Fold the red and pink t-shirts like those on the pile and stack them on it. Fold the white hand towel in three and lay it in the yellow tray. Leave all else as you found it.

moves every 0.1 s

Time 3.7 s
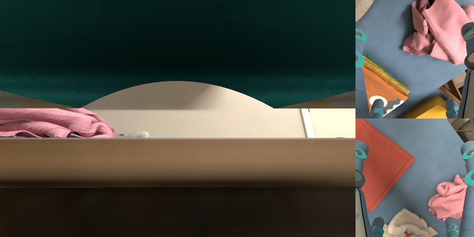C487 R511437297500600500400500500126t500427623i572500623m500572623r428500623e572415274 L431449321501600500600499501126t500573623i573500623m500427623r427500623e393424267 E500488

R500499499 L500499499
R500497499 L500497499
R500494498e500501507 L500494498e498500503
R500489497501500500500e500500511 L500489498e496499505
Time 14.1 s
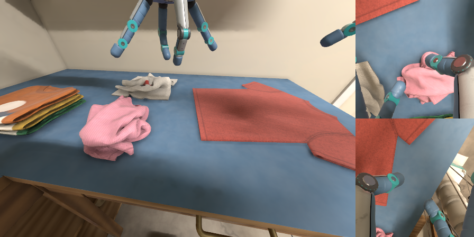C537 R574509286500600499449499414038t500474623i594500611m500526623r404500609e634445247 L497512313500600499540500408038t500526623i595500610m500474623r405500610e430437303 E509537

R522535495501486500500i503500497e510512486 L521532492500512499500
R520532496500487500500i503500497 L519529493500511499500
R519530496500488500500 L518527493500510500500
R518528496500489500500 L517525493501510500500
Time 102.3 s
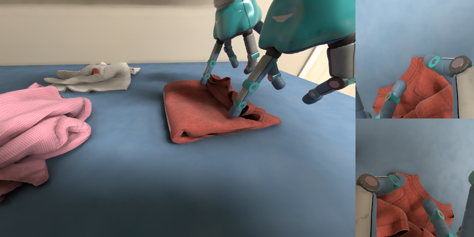C537 R539519326546589509520500402034t500476623i591500613m500524623r404500609e577456290 L545519295545589509520500402035t500524624i596500608m500476623r404500608e453455307 E509537

R512498501500500498500 L512497501500500498500
R512498502 L512498501500500498500
R512498502501500498500 L512499501501500498500
R512498502 L512499501501500498500
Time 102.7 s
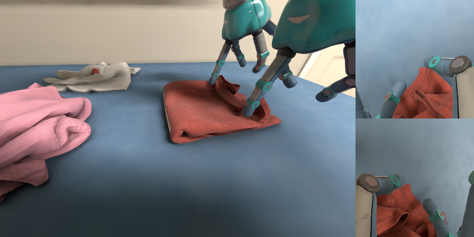C537 R544519327548587510520500402034t500476623i591500613m500524623r404500609e581455289 L550519296548587510520500402035t500524624i596500608m500476623r404500608e456456306 E509537

R511498501500500498500 L511498501500500498500
R512499501500500497500 L511498501500500497500
R511499501501500497500 L512499501501500497500
R511498502501500498500 L512498502501500498500
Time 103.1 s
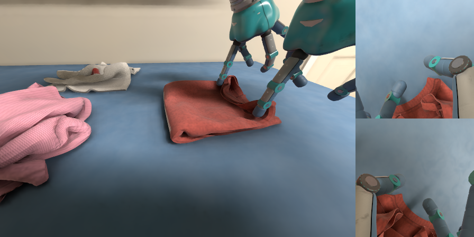C537 R549519328551585510520500402034t500476623i591500613m500524623r404500609e583455289 L555519297551586510520500402035t500524624i596500608m500476623r404500608e459458305 E509537

R511498502501500498500 L511498501501500498500
R512499501500500498500 L511498501500500497500
R511499501500500497500 L511499501500500497500
R511499502 L511499501501500498500
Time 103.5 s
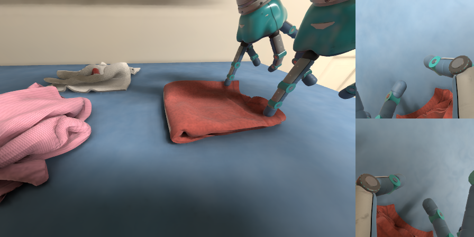C537 R554519330554584511520500402034t500476623i591500613m500524623r404500609e585455288 L560518298554584511520500402035t500524624i596500608m500476623r404500608e462460304 E509537

R511498502501500498500 L511499501501500498500
R512498501501500498500 L512498502501500498500
R513498501501500497500 L513498502500500497500
R513498502 L513498501500500497500
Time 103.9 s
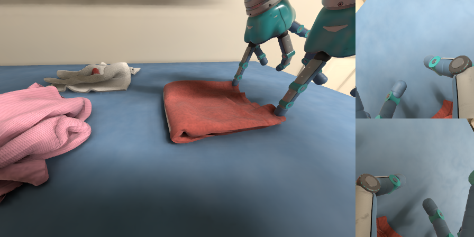C537 R559519331557582512520500402034t500476623i591500613m500524623r404500609e588454288 L566518299557582511520500402035t500524624i596500608m500476623r404500608e466461302 E509537

R512498502500500498500 L512499502501500498500
R511498501501500497500 L511498501501500498500
R509498501501500497500 L509497501501500498500
R506495501 L506495500500500498500
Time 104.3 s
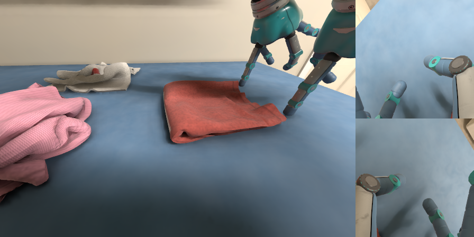C537 R564518332559580512520500402034t500476623i591500613m500524623r404500609e590454287 L570518300559580512520500402035t500524624i596500608m500476623r404500608e469462301 E509537

R504491500500500499500e501492498 L505492500
R503485499e499487498 L503486500500500499500
R503481499500500499500e499484497 L502481499501500499500
R502477499e498480496 L502477499
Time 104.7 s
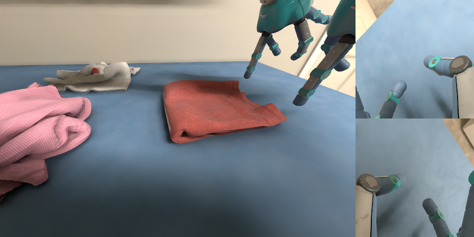C537 R565512332560579512520500402034t500476623i591500613m500524623r404500609e590449286 L572512300560579512520500402035t500524624i596500608m500476623r404500608e469460301 E509537

R501477499e498482496 L501478499500500499500
R500484499 L500484500
hold
hold
hold
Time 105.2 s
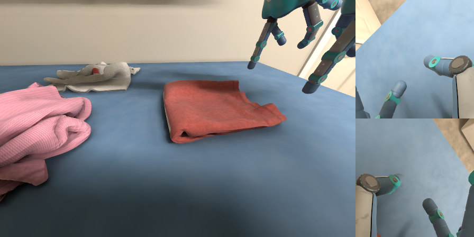C537 R566507332560579512520500402034t500476623i591500613m500524623r404500609e590444285 L572507300561579512520500402035t500524624i596500608m500476623r404500608e469457300 E509537

R509496501501502502500 L494500501497494502500t500504499m500497500
R518493502502504505500 L488501503493489504500
R522492502502505507500 L486501504492487505500t500503500m500497500
R521492502501505507500 L486501503492487505500
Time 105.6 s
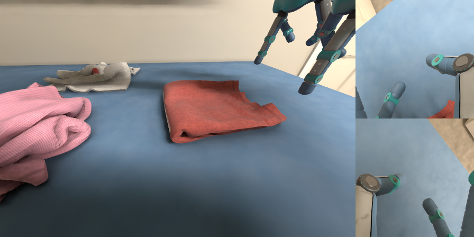C537 R572505333556582511515503401034t500476623i591500613m500524623r404500609e596443282 L568508302555582513532493406041t500527623i596500608m500473623r404500608e467456301 E509537

R520492502501505507500 L486501503491487505500
R519492501502505507500 L487501503491487504500
R518493501501504507500 L487501504492487504500
R517493501501504507500 L487502503492487505500
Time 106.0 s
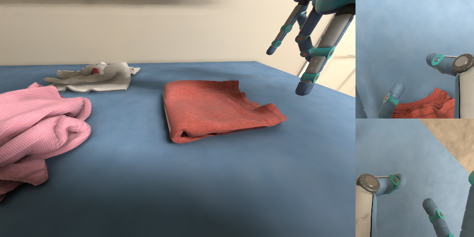C537 R580503334548588508508505400034t500476623i591500613m500524623r404500609e604443278 L562509303548587512551484415042t500527623i596500608m500472623r404500608e465456302 E509537

R517493501502505507500 L488502503492487505500
R516493500502505507500 L489502504492487505500
R514494500501505507500 L489502504491487505500
R512495500501505507500 L489502504491487505500
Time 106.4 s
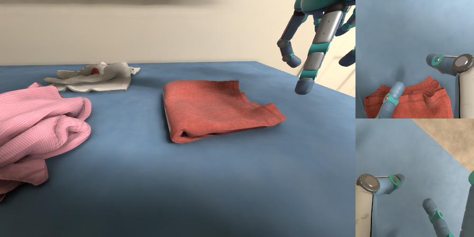C537 R586501334538592507499508400034t500476623i591500613m500524623r404500609e611443274 L557510305539592509567478429042t500527623i596500608m500472623r404500608e464456302 E509537

R511495500501505507500 L489502504493486505500
R510495500501505506500 L489502503495484506500
R508495499501505506500e507497493 L489502503496484507500
R507496498501505506500 L490503504496484507500
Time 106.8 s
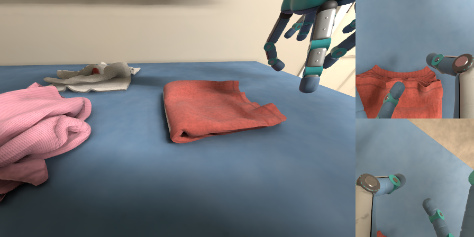C537 R590500335530595506491509401034t500476623i591500613m500524623r404500609e615443271 L552512307529595508583479448042t500527623i596500608m500472623r404500608e465455302 E509537

R507496497500506505500 L490503504496484507500
R507496496500506505500 L490503504496484507500
R507496494500506505500 L490503504495484507500
R507497492500505505500 L491503503495484507500
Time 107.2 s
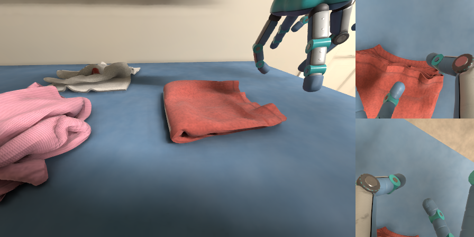C537 R593498333523597503482508402034t500476623i591500613m500524623r404500609e618443269 L547514309517598507595485471042t500527623i596500608m500472623r404500608e467454301 E509537

R506497490500505505500 L492504503496484506500
R506497489500506505500 L493504503496485506500
R506496489500506505500 L495504502495485507500
R505497488500506506500 L497505501495485507500
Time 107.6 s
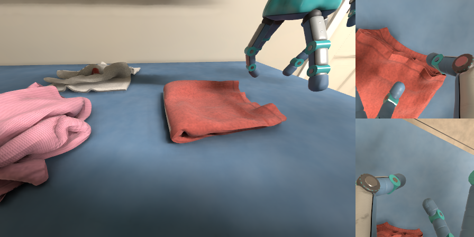C537 R596498330517599502474506404034t500476623i591500613m500524623r404500609e622443264 L544516310508600503599492492042t500527623i596500608m500472623r404500608e470455300 E509537

R506497487500506506500 L498505501497487505500
R505497486500506505500 L498506500499491502500
R504498485500505505500 L498507500500492501500
R503498484500505505500 L499508500500493502500
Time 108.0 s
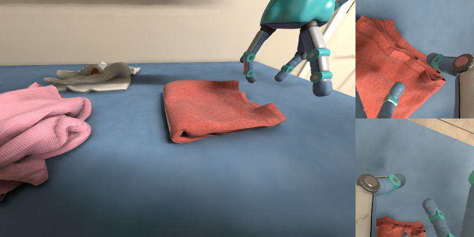C537 R598497325509600501465504406034t500476623i591500613m500524623r404500609e627443259 L543519311502600500600498510042t500527623i596500608m500472623r404500608e472457299 E509537

R504498484500506505500 L500509499500493502500
R503498485499506505500 L500508499500493501500
R501498490 L499504500
R500499496500501501500 L499501500
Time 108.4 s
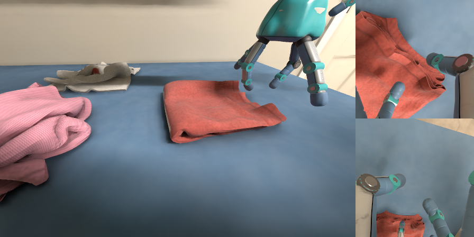C537 R599497318501600500458500409034t500476623i591500613m500524623r404500609e631443254 L543523311500600500598500520042t500527623i596500608m500472623r404500608e473459298 E509537

hold
hold
L499501499500500501500
L499504499
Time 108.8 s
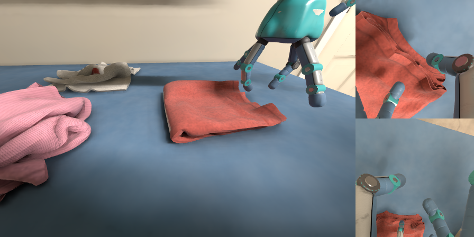C537 R599497318501600500457500410034t500476623i591500613m500524623r404500609e631443253 L543524311500600500598500520042t500527623i596500608m500472623r404500608e473459298 E509537

L498508498500500501500
L497511498500500502500
L496512498500500502500e501514501
L497511499500500502500
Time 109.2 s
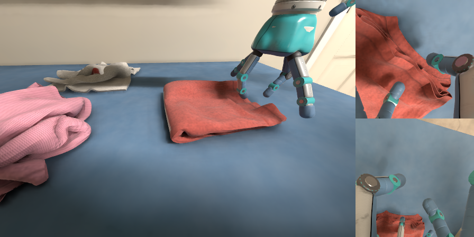C537 R599497318501600500458500409034t500476623i591500613m500524623r404500609e631443253 L541528311497600500598503520042t500527623i596500608m500472623r404500608e473463298 E509537

L497509499
L498506499500500501500
L499503499
hold
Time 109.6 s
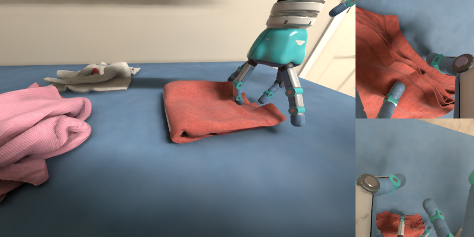C537 R599497318501600500458500409034t500476623i591500613m500524623r404500609e631443253 L540532311495600499598505520042t500527623i596500608m500473623r404500608e474465298 E509537

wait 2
L500499499
L500500499
L500502499
L500502499
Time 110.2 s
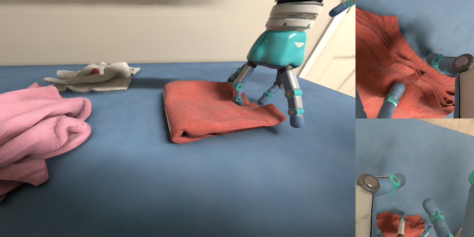C537 R599497318501600500458500409034t500476623i591500613m500524623r404500609e631443253 L541532310495600499598505520042t500527623i596500608m500473623r404500608e474466298 E509537

L499502499
L499502499
L500502499
Lm500499501
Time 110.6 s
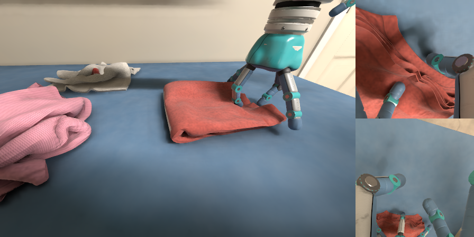C537 R599497318501600500458500409034t500476623i591500613m500524623r404500609e631444253 L540533310495600499598505520041t500527623i596500608m500473622r404500608e474466298 E509537

hold
hold
Lt500495500m500503501
hold
Lt500494500m500504501
